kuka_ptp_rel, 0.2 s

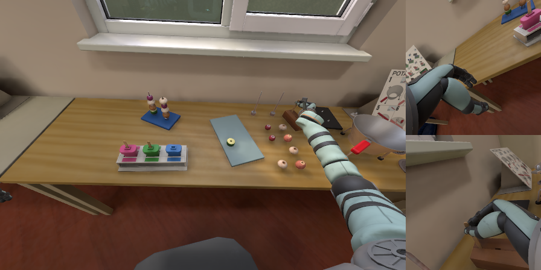R joints 32 49 1 61 -4 -35 147, 650 -632 109, 94 -1 -34, 0 -100 3, 0, tips 13 33 105, 18 42 106, 4 44 105. L joints -25 63 38 128 90 -77 45, 354 449 133, 3 -13 -99, -99 -11 -1, 45, tips 13 -10 104, 18 -68 105, 4 -68 105. Torso joints 204. Base. Head -12 40. Camera 165 -18 550, 62 -16 -76, -20 -98 4

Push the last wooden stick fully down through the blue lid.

R: PTP_REL {A1 0.01, A2 0.11, A3 0.00, A4 0.19, A5 0.32, A6 -0.21, A7 -0.14}
